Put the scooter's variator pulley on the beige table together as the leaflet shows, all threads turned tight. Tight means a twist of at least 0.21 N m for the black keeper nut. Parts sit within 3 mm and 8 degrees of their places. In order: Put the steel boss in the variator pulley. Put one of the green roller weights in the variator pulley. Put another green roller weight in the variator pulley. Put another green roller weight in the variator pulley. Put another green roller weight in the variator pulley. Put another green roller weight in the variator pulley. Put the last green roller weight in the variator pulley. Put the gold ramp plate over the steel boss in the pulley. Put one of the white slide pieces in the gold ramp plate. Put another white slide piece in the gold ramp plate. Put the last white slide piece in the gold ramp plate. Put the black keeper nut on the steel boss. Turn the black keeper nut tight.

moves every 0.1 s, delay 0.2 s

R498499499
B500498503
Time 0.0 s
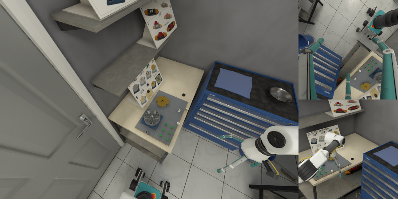C555 R601659274500600500408500539175t500404700i583548700m417548700e606589185

B502493513
B503485525
B505477538
R503500499 B507470549
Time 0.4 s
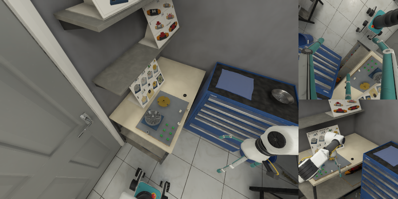C555 R602659274500600500408500539175t500404700i583548700m417548700e608590184

B509464559
B510460567
B511457574
B512455578
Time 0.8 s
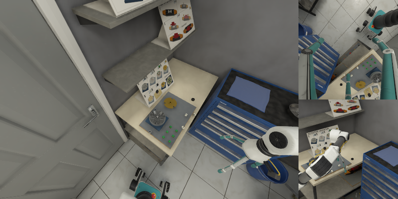C555 R602659274500600500408500539175t500404700i583548700m417548700e608590184

B513454579
B513455578
B512456575
B511459571
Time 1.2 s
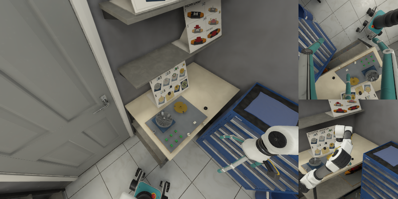C555 R601659274500600500408500539175t500404700i583548700m417548700e606590185

B510463564
B508468555
R496498500 B506474544
B504481532
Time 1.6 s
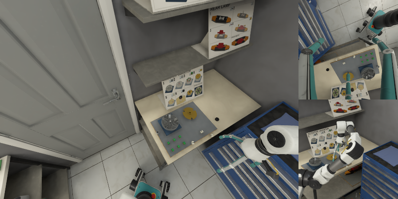C555 R600659274500600500408500539175t500404700i583548700m417548700e604589185

B502489519
hold
hold
hold
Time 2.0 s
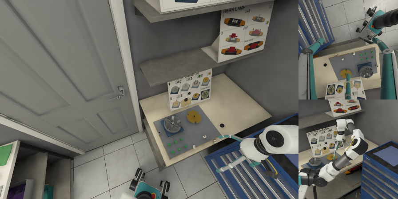C555 R599659275500600500408500539175t500404700i583548700m417548700e603589186

hold
hold
hold
hold
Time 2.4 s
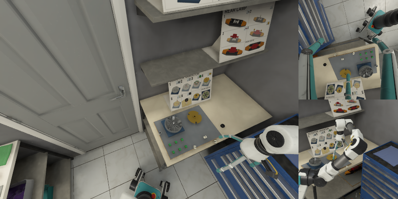C555 R600659274500600500408500539175t500404700i583548700m417548700e606589185

hold
hold
R499501499t500501500i499500500m501500500
R499502499t500507500i494497500m506497500
R498502499t500512500i490494500m510494500
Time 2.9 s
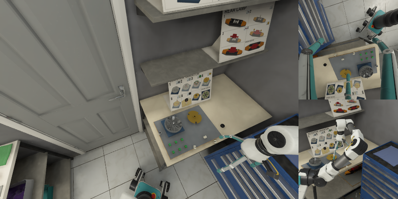C555 R601659274500600500408500539175t500404700i583548700m417548700e606589185

R498501500t500511500i491494500m509494500
Rt500511500i491494500m509494500
Rt500511500i491495500m509495500
Rt500511500i491495500m509495500
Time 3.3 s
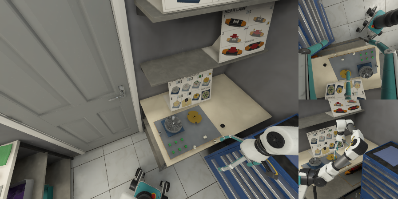C555 R600660274500600500408500539149t500420700i570540700m430540700e606590185

Rt500511500i490495500m510495500
Rt500511500i490495500m510495500
Rt500511500i490495500m510495500
R498498499t500511500i490494500m510494500
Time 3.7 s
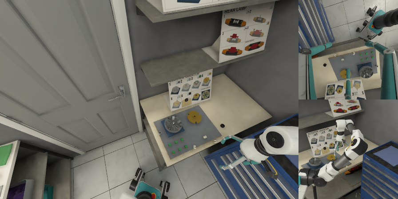C555 R600660274500600500408500539119t500435700i557533700m443533700e606589185

R497498498t500511500i490494500m510494500
Rt500511500i490494500m510494500
R497498499t500512500i490494500m510494500
Rt500512500i490494500m510494500
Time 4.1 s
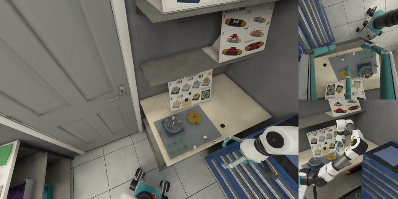C555 R600660274500600500408500539088t500450700i544526700m456526700e606589185

Rt500512500i490494500m510494500
Rt500512500i489494500m511494500
Rt500513500i489494500m511494500
Rt500506500i489493500m511493500
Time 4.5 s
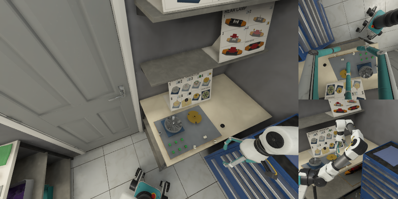C555 R600660274500600500408500539057t500467700i531518700m469518700e606589185

Rt500505500i495497500m505497500
Rt500503499i497498499m503498499
Rt500502500
R498499498500499501500t500501500i499499500m501499500
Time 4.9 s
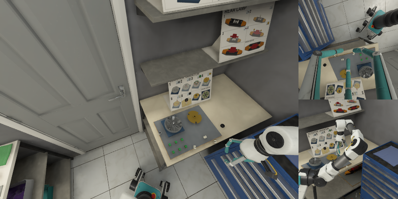C555 R600660274500600500408500539035t500477699i521512699m479512699e606589185

R497500497500498503500
R495502495501497505500e507509494
R492504493502495508500e508511490
R489506491502492510500e510514487
R485506489503490514500e513519485
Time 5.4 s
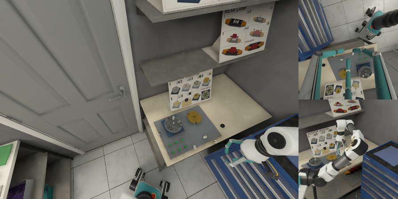C555 R599660273496600500407497537033t500477700i520511700m480511700e607591183

R482508488504487517500e516524483
R478507487506485520500e518529481
R475507487508483522500e520533479
R471505487510481525500e522538478
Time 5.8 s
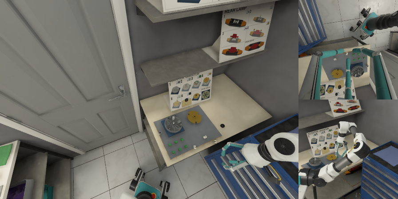C555 R594662270481598502405481526033t500477700i520511700m480511700e611597178

R467504487513479528500e522542479
R463500488516477531500e523547479
R460496488520476533500e524554481
R457491489523475535500e525559485
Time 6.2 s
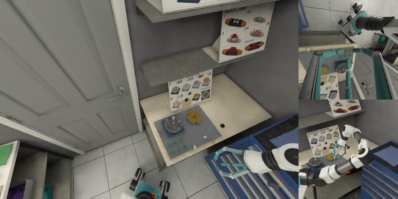C555 R583664267455589507411454503033t500477700i520511700m480511700e617609171

R457486490526475537500e525564489
R457482489528476539500e523567493
R460481489526478542500e523572498
R464484487520481544500
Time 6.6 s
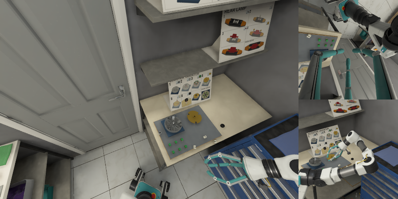C555 R568660264423563509438429467033t500477700i520511700m480511700e624627167

R470490485511482545500
R474497484502482546500
R477501483496481546500
R478503484495480544500e507578531
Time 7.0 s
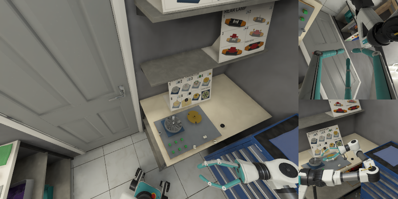C555 R556653259402520500484420443033t500477700i520511700m480511700e631651171

R477506486503479536500e504569537
R474511490517483523500e502554543
R471517495531488510500e502541547
R470521499540492500500e503525546
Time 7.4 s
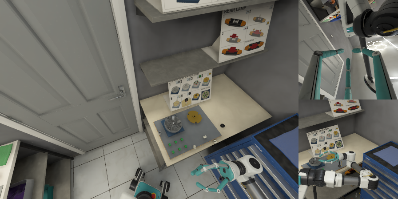C555 R550651253406475478533423445033t500477700i520511700m480511700e633675182

R470523502545494495500e503513547
R471524506546494493500e503504548
R473526510547493492500e502498549
R474526513547491491500e502492550
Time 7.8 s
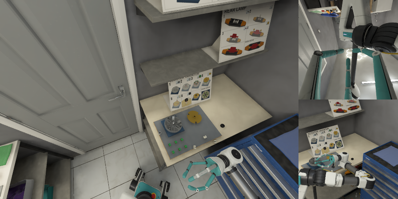C555 R541658251409486460541452423033t500477700i520511700m480511700e633682197

R476526515546489491500e501486550
R478526518545487491500e499481550
R480525520544485490500e498476549
R483524523543484489500e497471547
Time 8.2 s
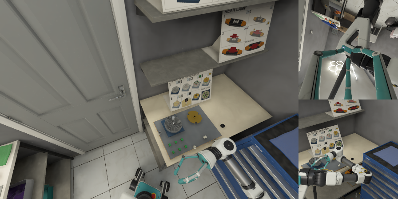C555 R534669254414516452548491412033t500477700i520511700m480511700e634679214

R486523525542482489500e495467545
R489521528540481488500e494463542
R492519529538480487500e492460539
R495517530536480486500e491457534
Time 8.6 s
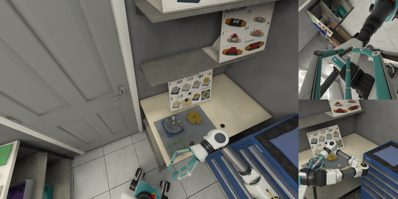C555 R530679261427548452563523426033t500477700i520511700m480511700e632670229

R498514532533479486500e489456532
R501511532531479485500e488456528
R503508533528479485500e487454524
R506505533526480484500e488457519
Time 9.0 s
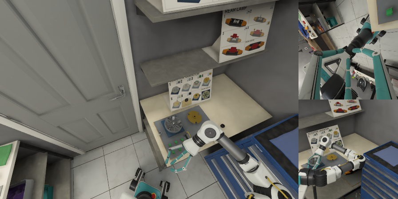C555 R530686272445574461581536455033t500477700i520511700m480511700e629656241

R507502532524481484500e487458516
R508499530522482484500e487461513
R509497529520483485500e487461509
R509495527518484485500e487463507
